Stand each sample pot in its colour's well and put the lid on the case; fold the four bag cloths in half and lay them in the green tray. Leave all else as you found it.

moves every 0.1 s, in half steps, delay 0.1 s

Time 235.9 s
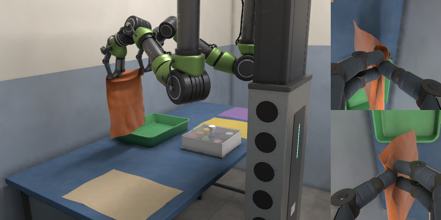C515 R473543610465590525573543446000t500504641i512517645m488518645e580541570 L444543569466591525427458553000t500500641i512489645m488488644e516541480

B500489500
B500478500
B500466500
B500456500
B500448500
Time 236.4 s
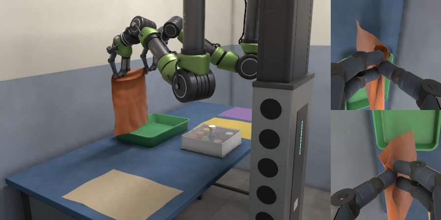C515 R481543621466590525573543447000t500504641i512517645m488518645e588541581 L452543580467591525427458553000t500500641i512489645m488488644e524541492

B500443501
B500441501
B499442500
B499445500
B500451500
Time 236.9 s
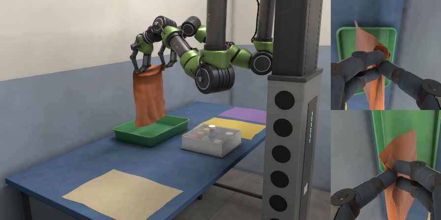C515 R500544647465590525573543447000t500504641i512517645m488518645e607541607 L472543606466591525427458553000t500500641i512489645m488488644e543541517

B500460500
B500470500
B500481500
hold
hold
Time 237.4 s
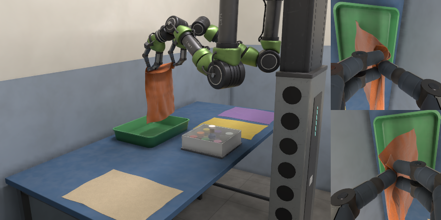C515 R509544659465590525573543446000t500504641i512517645m488518645e615541618 L480543618466591525427458553000t500500641i512489645m488488644e552541529

hold
hold
hold
hold
hold
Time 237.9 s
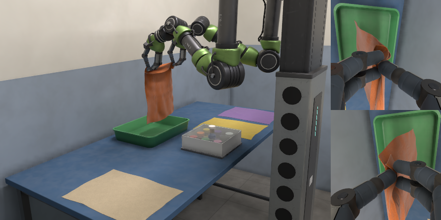C515 R508543658465590525573543447000t500504641i512517645m488518645e615541618 L480543617466591525427458553000t500500641i512489645m488488644e551541528

hold
hold
hold
hold
hold
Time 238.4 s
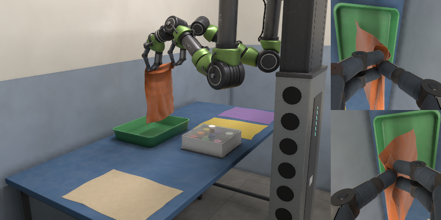C515 R508543658465590525573543447000t500504641i512517645m488518645e615541618 L480543617466591525427458553000t500500641i512489645m488488644e551541529

R502504499 L502504499
R506516495 L505516496
R511530492 L510530493
R515542489 L513542491
R516546488 L515548489
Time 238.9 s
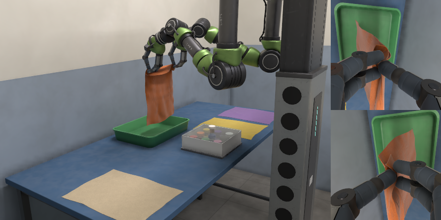C515 R510548657465590525573543447000t500504641i512517645m488518645e618541617 L481547616466591525427458553000t500500641i512489645m488488644e553541526

R518548487 L515550489
R518550487 L515550489
R516550488 L513550491
R511548492499500498500 L510552493498500501500
R504546499 L500548500
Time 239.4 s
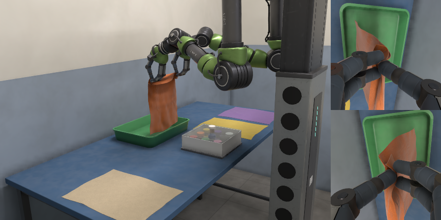C515 R513557655465590525573543447000t500504641i512517645m488518645e625541616 L483557615466591525427458553000t500500641i512489645m488488644e556541521

R492544506499500498500 L490544507499500498500
R482542513498500497500 L481542514
R476540518 L474540519498500497500
R473540520498500497500 L471538521498500497500
R472538523498500497500 L471538521498500497500
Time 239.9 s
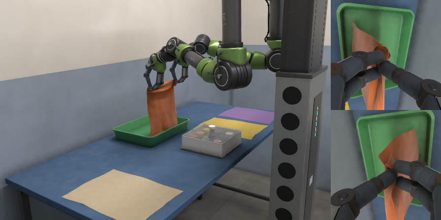C515 R509567658468592524574540446000t500504641i512517645m488518645e623541616 L479567618468592524426460554000t500500641i512489645m488488644e555541523

R472538523498500497500 L473538520498500497500
R471538521498500497500 L471538521498500497500
R471538521498500497500 L471538521498500497500
R471538521 L471538521498500497500
R471538521498500497500 L471538521498500497500
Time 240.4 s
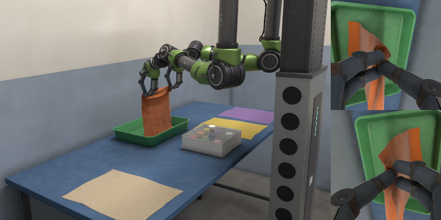C515 R502575663470593522575537445000t500504641i512517645m488518645e615541618 L473575622470593522425463555000t500500641i512489645m488488644e551541530

R471538521 L471538518498500497500
R472536523498500497500 L471536521
R474538522498500497500 L473538520498500497500
R473538520498500497500 L471536521
R471538521498500497500 L471538521498500497500
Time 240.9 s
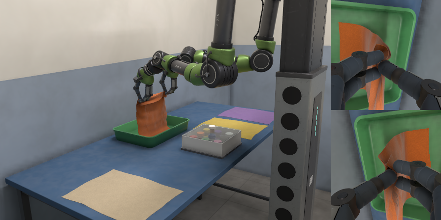C515 R497583667473594520576534444000t500504641i512517645m488518645e609541620 L467583627472594520424466555000t500500641i512489645m488488644e547541535

R471538521 L471538521498500497500
R471536521498500497500 L473538520498500497500
R473536520 L473538520498500497500
R471536521498500497500 L471536521
R471538521 L471536521498500497500
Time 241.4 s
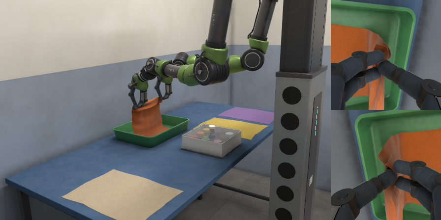C515 R489592672475595518577531444000t500504641i512517645m488518645e598539624 L460592632475595518423469556000t500500641i512489645m488488644e540539544

R472538523498500497500 L471536518
R474538522498500497500 L473536520498500497500
R471536521498500497500 L473538520498500497500
R473538520 L471538521498500497500
R473536520498500497500 L471536521
